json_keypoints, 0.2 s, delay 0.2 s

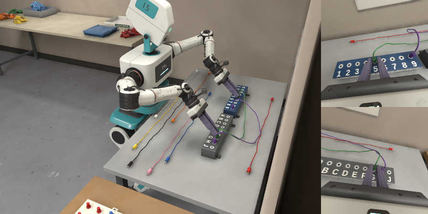R 537 -235 89, 70 -5 -71, 0 -100 6, 13. L 535 215 72, 73 1 -69, 0 -100 -1, 23. Base. Camera 817 -1352 923, -39 76 -52, 89 45 -2
{"right": {"points": [452.9, -229.2, 175.2, 536.8, -218.8, 88.4, 536.7, -251.4, 90.5]}, "left": {"points": [447.5, 214.7, 154.9, 534.7, 194.1, 72.3, 534.6, 236.7, 72.6]}, "base": [0.0, 0.0, 0.000]}

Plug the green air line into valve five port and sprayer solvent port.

{"right": {"points": [453.5, -229.2, 175.3, 537.2, -211.3, 87.9, 537.0, -258.9, 90.9]}, "left": {"points": [447.6, 214.7, 155.0, 534.9, 194.2, 72.4, 534.8, 236.8, 72.7]}}
